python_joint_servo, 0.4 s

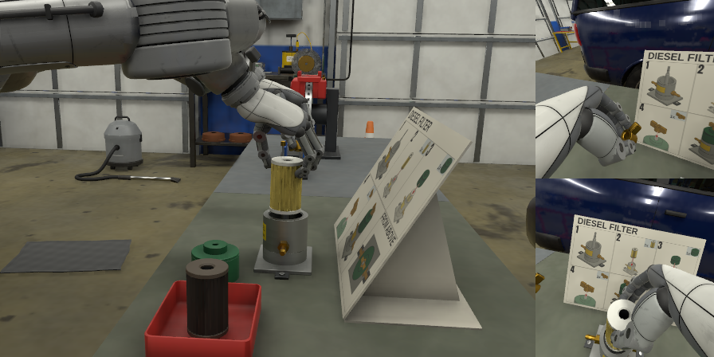R joints 98 13 -72 79 -125 79 -66, 612 240 186, 11 41 -91, 96 -28 -1, 48, tips 13 17 134, 25 80 136, 7 82 136, -12 75 132. L joints 51 94 -57 120 56 -45 99, 649 420 190, 25 -42 -87, -86 -51 0, 12, tips 16 -34 134, 25 -63 135, 7 -61 136, -11 -56 131. Torso joints 603. Camera 539 -666 376, 4 97 -24, 100 -4 2
right.servo_j([1.717, 0.235, -1.262, 1.377, -2.178, 1.371, -1.152])
right.gripper.move(0.048)
right.move_thumb(0.013, 0.017, 0.134)
right.move_index(0.025, 0.080, 0.136)
right.move_middle(0.007, 0.082, 0.136)
right.move_ring(-0.012, 0.075, 0.132)
left.servo_j([0.890, 1.645, -1.004, 2.097, 0.973, -0.791, 1.729])
left.gripper.move(0.012)
left.move_thumb(0.016, -0.034, 0.134)
left.move_index(0.025, -0.063, 0.135)
left.move_middle(0.007, -0.061, 0.136)
left.move_ring(-0.011, -0.056, 0.131)
torso.move(0.603)

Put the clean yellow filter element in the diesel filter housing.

right.servo_j([1.631, 0.199, -1.312, 1.377, -2.271, 1.331, -1.105])
right.gripper.move(0.033)
right.move_thumb(0.011, 0.040, 0.130)
right.move_index(0.024, 0.067, 0.133)
right.move_middle(0.007, 0.074, 0.134)
right.move_ring(-0.011, 0.073, 0.131)
left.servo_j([0.884, 1.643, -1.005, 2.097, 0.964, -0.787, 1.735])
left.gripper.move(0.001)
left.move_thumb(0.008, -0.058, 0.125)
left.move_index(0.022, -0.047, 0.129)
left.move_middle(0.006, -0.053, 0.132)
torso.move(0.606)
